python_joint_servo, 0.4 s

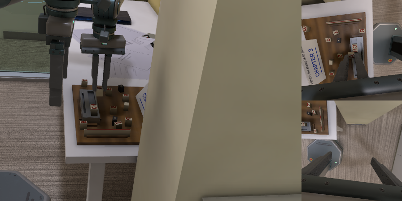R joints 11 81 -15 144 -98 95 -124, 334 -403 273, 0 0 -100, 0 -100 0, 128. L joints 66 8 -96 107 64 -89 20, 431 -73 118, 1 0 -100, -99 -15 -1, 20. Torso joints 812. Camera 404 -1240 686, 15 88 -45, 99 -10 13
right.servo_j([0.198, 1.412, -0.269, 2.517, -1.716, 1.657, -2.165])
right.gripper.move(0.128)
left.servo_j([1.149, 0.136, -1.669, 1.869, 1.116, -1.551, 0.341])
left.gripper.move(0.020)
torso.move(0.812)

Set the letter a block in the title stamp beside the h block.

right.servo_j([0.198, 1.412, -0.269, 2.516, -1.716, 1.657, -2.166])
left.servo_j([1.116, 0.166, -1.703, 1.897, 1.080, -1.525, 0.312])
left.gripper.move(0.015)
